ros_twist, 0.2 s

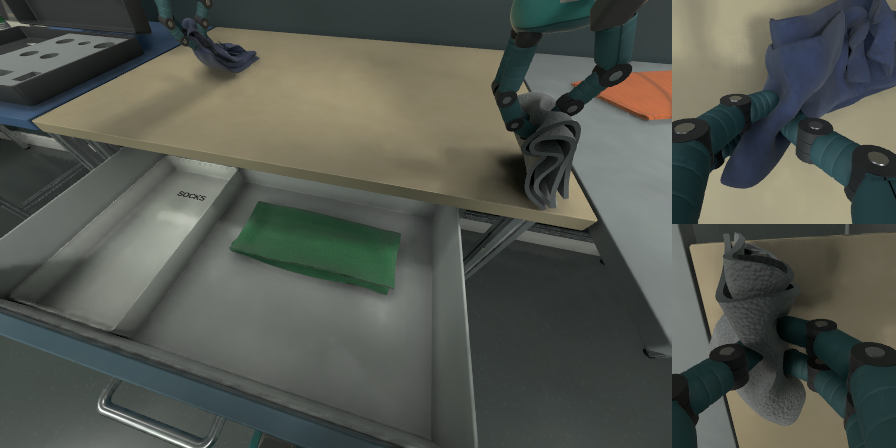R 480 -135 234, 1 -28 -96, 0 96 -28, 6, tips 0 -20 145, 12 3 146, -12 4 146. L 663 434 237, 27 15 -95, 90 -40 19, 7, tips 0 5 145, 12 -11 149, -12 -26 145. Base. Head 15 54. Camera 179 19 373, 57 15 -81, 26 -97 0

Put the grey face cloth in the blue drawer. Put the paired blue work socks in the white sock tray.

right_twist: {linear: {x: 0.002, y: -0.014, z: 0.108}, angular: {x: 0.00, y: 0.00, z: 0.00}}
right_gripper: {position: 0.000}
right_thumb: {thumb_x: 0.000, thumb_y: 0.000, thumb_z: 0.000}
right_index: {index_x: 0.000, index_y: 0.000, index_z: 0.000}
right_middle: {middle_x: 0.000, middle_y: 0.000, middle_z: 0.000}
left_twist: {linear: {x: 0.011, y: 0.001, z: 0.120}, angular: {x: 0.02, y: -0.05, z: 0.00}}
left_gripper: {position: 0.000}
left_thumb: {thumb_x: 0.000, thumb_y: 0.000, thumb_z: 0.000}
left_index: {index_x: 0.000, index_y: 0.000, index_z: 0.000}
left_middle: {middle_x: 0.000, middle_y: 0.000, middle_z: 0.000}
cmd_vel: {linear: {x: 0.000, y: 0.000}, angular: {z: 0.00}}
head: {pan: 0.00, tilt: 0.00}
